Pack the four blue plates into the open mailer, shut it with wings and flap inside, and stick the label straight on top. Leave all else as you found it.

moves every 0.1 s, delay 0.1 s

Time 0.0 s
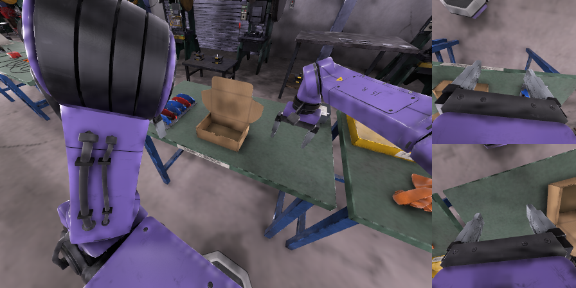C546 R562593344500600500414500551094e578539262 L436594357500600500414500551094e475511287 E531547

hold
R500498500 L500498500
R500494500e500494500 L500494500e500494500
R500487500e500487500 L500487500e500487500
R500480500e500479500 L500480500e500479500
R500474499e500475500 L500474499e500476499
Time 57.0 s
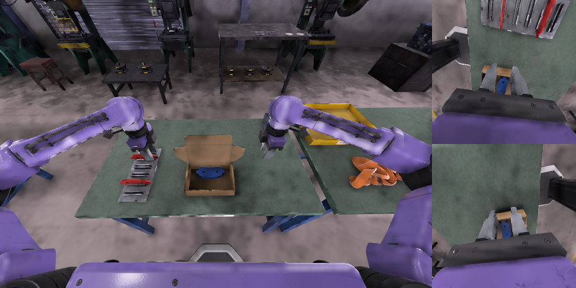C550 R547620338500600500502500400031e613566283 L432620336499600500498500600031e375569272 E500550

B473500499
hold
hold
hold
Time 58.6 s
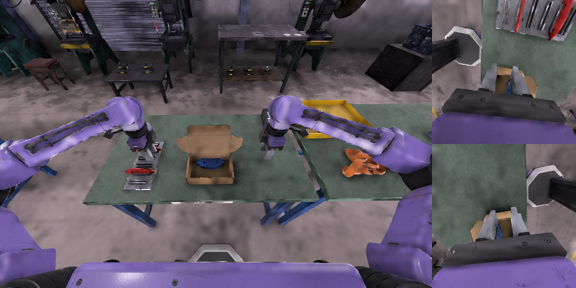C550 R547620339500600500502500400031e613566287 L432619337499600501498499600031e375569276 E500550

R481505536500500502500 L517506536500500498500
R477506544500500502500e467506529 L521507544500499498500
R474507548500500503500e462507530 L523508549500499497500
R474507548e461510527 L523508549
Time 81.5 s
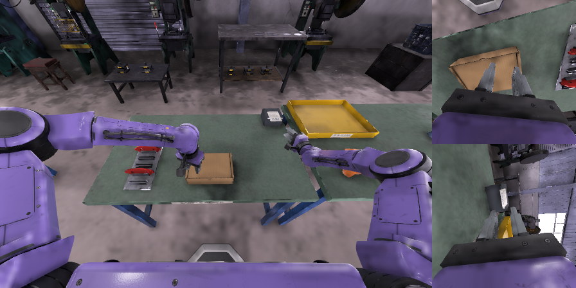C550 R599649401481519596496402519029e607575293 L472640332499600504406498533038e403551297 E500550

L490498498499477499500e494496495
L492498499499482499500
L495499499499490500500
hold
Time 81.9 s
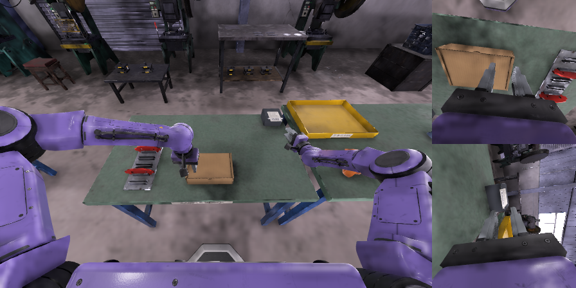C550 R599649401481519596496402519029e607575293 L468639331500600503400500500038e400548294 E500550

hold
L500500500500500500500
hold
hold
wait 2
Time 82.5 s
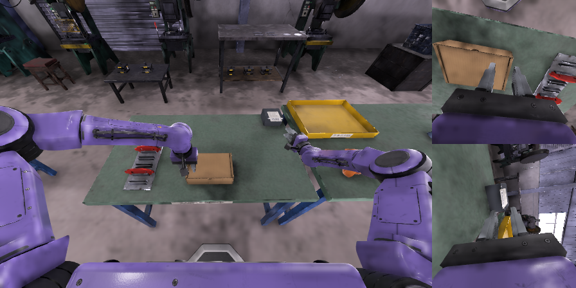C550 R599649401481519596496402519029e607575293 L467639331500600503400500499038e400548294 E500550

hold
R500499499
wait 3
B501500500
B509500500
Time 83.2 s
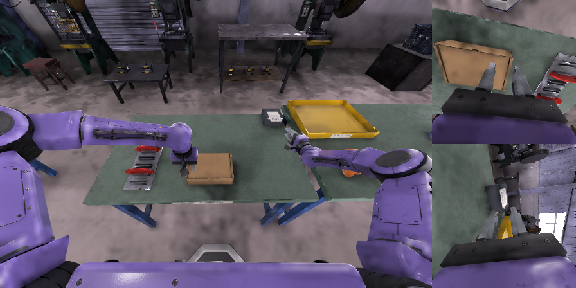C550 R599649401481519596496402519029e607575293 L467639331500600503400500499038e400548295 E500550

B524500500
R500502503 B540500500
B549500501
B549500501
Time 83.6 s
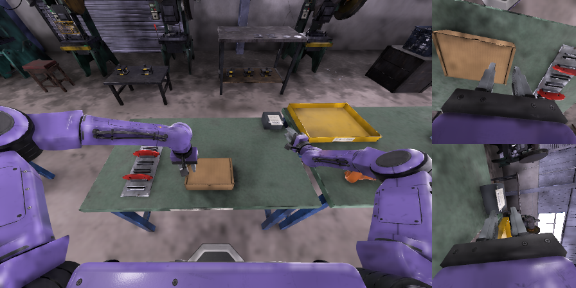C549 R599648402481519596496402518029e607575292 L468639332500600503400500499038e400548294 E500550

B542500501
B529500500
B513500500
hold
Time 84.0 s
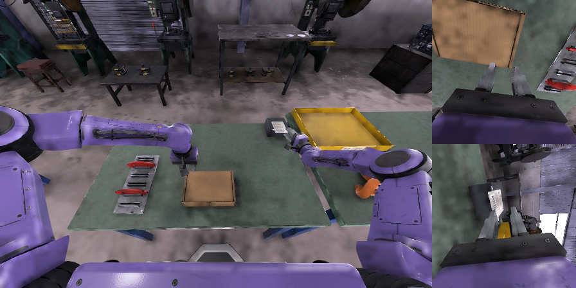C550 R599650400481520596496402519029e607575290 L467640330500600502400500499038e400548292 E500550

hold
hold
hold
hold
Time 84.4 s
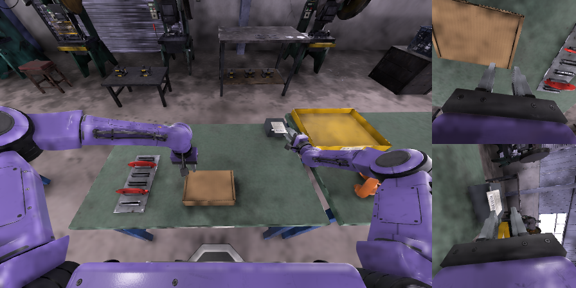C550 R599649401481519596496402519029e607575293 L468639331500600503400500499038e401548295 E500550

hold
hold
hold
hold
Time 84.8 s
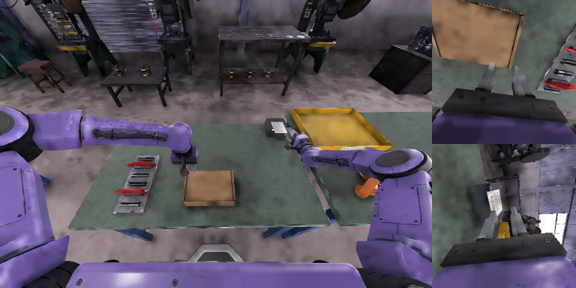C550 R599649401481519596496402519029e607575293 L468639331500600503400500499038e401548295 E500550

hold
R500508502500500500503
R500515504500500500505
R500523506
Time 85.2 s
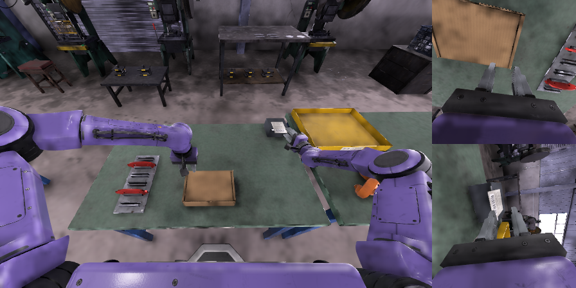C550 R599651402481519596496402519034e605577294 L467639331500600503400500499038e400548295 E500550

R500524509500499500496
R498519513
R497511517500500500496
R497504518
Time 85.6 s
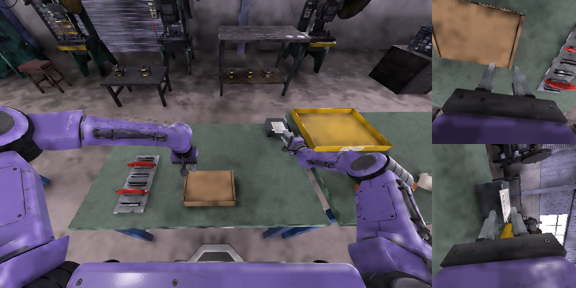C550 R599658405480519596496402519026e601584297 L467639331500600503400500499038e400548294 E500550

R497501516
R498500510
hold
hold
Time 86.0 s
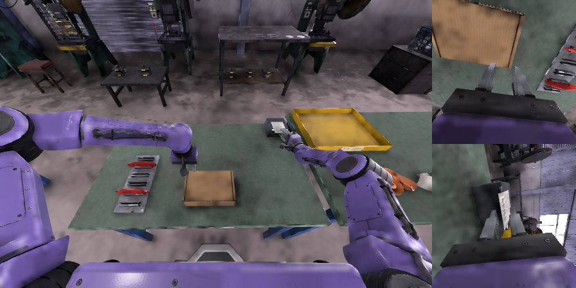C550 R598659411480519596496402519026e595589299 L468639331500600503400500499038e401548294 E500550

R500500500
hold
R500500500500500500474
hold
hold
